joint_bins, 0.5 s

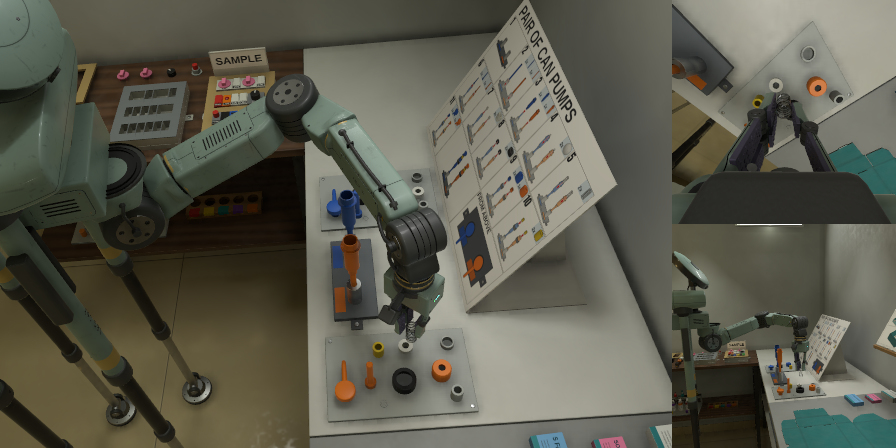R joints -16 107 90 93 -107 -89 -117, 684 -280 128, 0 0 -100, 65 -76 1, 19. Torso joints 621. Base. Camera 505 -793 1053, 8 64 -77, 98 -20 -7

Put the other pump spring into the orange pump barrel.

86 149 91 154 101 106 131 32 128 128 128 128
